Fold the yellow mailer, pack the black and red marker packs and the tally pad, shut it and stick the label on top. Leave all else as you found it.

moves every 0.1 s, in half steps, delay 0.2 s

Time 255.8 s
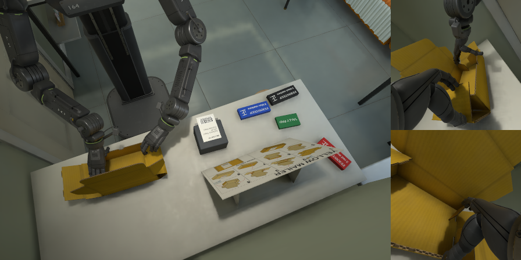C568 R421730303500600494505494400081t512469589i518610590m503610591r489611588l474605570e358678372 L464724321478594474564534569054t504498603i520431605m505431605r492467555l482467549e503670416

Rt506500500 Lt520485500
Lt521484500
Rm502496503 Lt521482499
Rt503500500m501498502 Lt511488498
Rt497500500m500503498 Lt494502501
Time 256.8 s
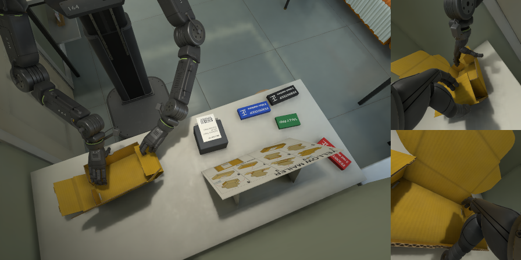C568 R421732303500600495504495400081t513469589i518610590m504610591r489611588l474605570e358678373 L462725321476593474563536569045t517489605i520431605m505431605r492467555l482467550e502671416

R498484501 L499502503
R499470503 L499504503
R499460503 Li501501501
R498460496503498501500 L498504501
R488460468510496502500
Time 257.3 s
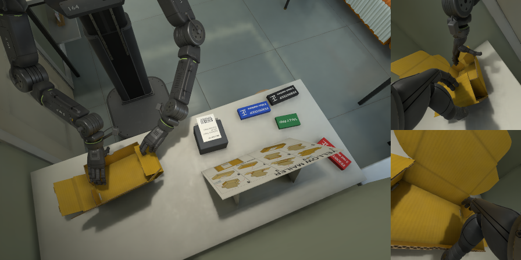C568 R421728303500600495504495400081t513469589i518610590m504610591r489611588l474605570e357678372 L462725321476593474563536569047t513490604i520430605m505431605r492467555l482467550e502671416

R477462437521492503500 Li500503500
R470460414530488503500
R468462411532486502500
R477470437522490500500 Li500504500
R489484470 Li499504499
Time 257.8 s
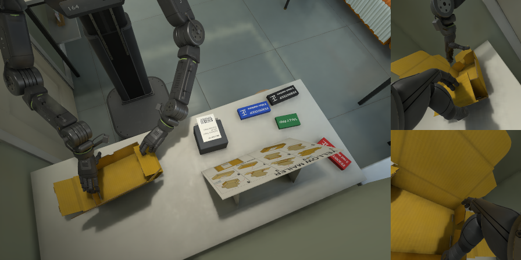C568 R416720290498599510510511401081t513469589i518610590m504610591r489611588l474605570e359670362 L462725321475593474563536569047t513490604i520430606m505431605r492467555l482467550e502671416

R496494493503500501500
hold
Li500504500
hold
R501502502
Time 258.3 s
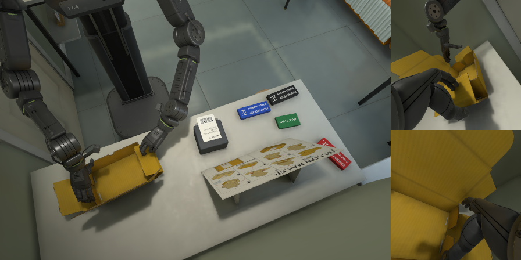C568 R415718287498599515512516402081t513469589i518610590m504610591r489611588l474605570e361667358 L462725321475593474563536568046t513490604i520431605m505431605r492467555l482467550e502671416

R501510502
R500522504
R498530505
R499530507
R497528508 Li500504501
R496522511
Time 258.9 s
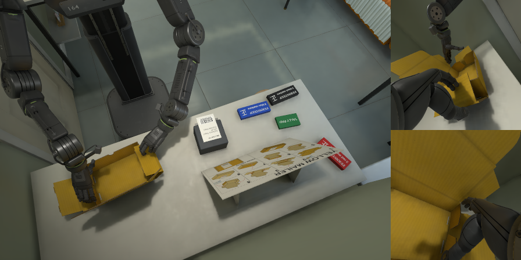C568 R415721287498599515512516402081t513469589i518610590m504610591r489611588l474605570e362668359 L462725321475593474563536569046t513490604i520431605m505431605r492467555l482467550e502671416

R495516512
R494512514
R493510517
R492510520
R492512520 Li500504499
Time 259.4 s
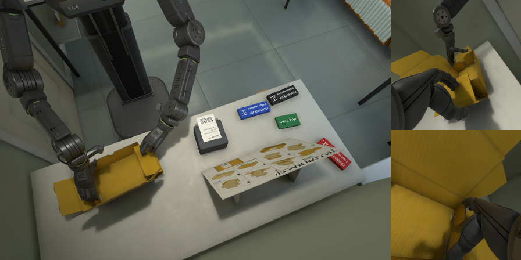C568 R414725289498599515512515402081t513469589i518610590m504612589r489611588l474605570e361670361 L462725321475593473563536568046t513490604i520431606m505431605r492467555l482467550e502671416

R494512519m500496503
R496512513
Rm500495504 Li500504500
Rm500494505
R497506504m500493505
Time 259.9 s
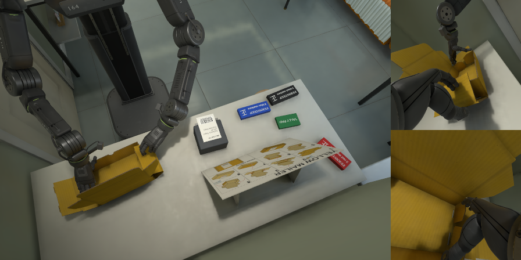C568 R413727292498599513512513402081t513469589i518610590m503614588r489611588l474605570e358672363 L462725321475593473563536569046t513490604i520431605m505431605r492467555l482467550e501671416

Rm500492506
Rm501492506
Rm501491506 Li500503500
L501504502
Rm500490506
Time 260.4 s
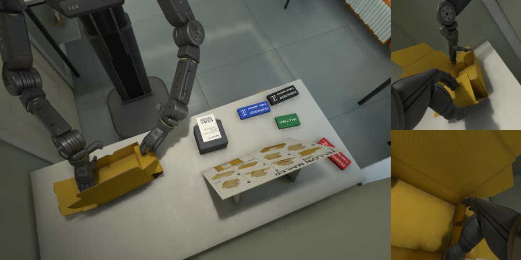C568 R413727292498599513512513402081t513469589i518610590m503614589r489611588l474605570e358672363 L462725321475593473563536568046t513490604i520432605m505431605r492467555l482467550e501671416

hold
Rm500490506 Li500502500
Rm500490506
Rm500489506
hold
